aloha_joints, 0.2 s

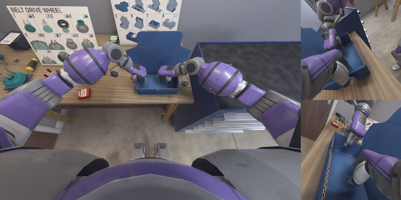R joints 48 41 -60 94 73 -42 -31, 440 -67 20, 6 14 -99, 42 90 15, 7, tips 15 32 124, 15 65 126, 6 43 74, -10 40 66. L joints 55 36 -60 95 74 -67 -39, 411 65 46, -1 10 -100, -9 99 10, 8, tips 15 -30 123, 16 -63 124, 6 -44 69, -10 -41 61. Torso joints 525. Base. Head 0 66. Camera 79 1 538, 41 0 -91, 0 -100 0
[0.962, 0.621, -1.055, 1.667, 1.286, -1.172, -0.682, 0.08, 0.015, -0.030, 0.123, 0.016, -0.063, 0.124, 0.006, -0.044, 0.069, -0.010, -0.041, 0.061, 0.832, 0.715, -1.044, 1.645, 1.282, -0.735, -0.537, 0.08, 0.015, 0.032, 0.124, 0.015, 0.065, 0.126, 0.006, 0.043, 0.074, -0.010, 0.040, 0.066, 0.525, 0.000, 0.000, 0.000, -0.001, 1.149]

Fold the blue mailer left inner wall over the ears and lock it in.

[0.912, 0.658, -1.003, 1.666, 1.374, -1.101, -0.779, 0.00, 0.017, -0.044, 0.119, 0.017, -0.051, 0.121, 0.006, -0.044, 0.068, -0.010, -0.041, 0.060, 0.817, 0.716, -1.050, 1.618, 1.297, -0.721, -0.580, 0.40, 0.009, 0.000, 0.125, 0.015, 0.065, 0.126, 0.006, 0.043, 0.074, -0.010, 0.041, 0.065, 0.524, 0.000, 0.000, 0.000, -0.001, 1.148]
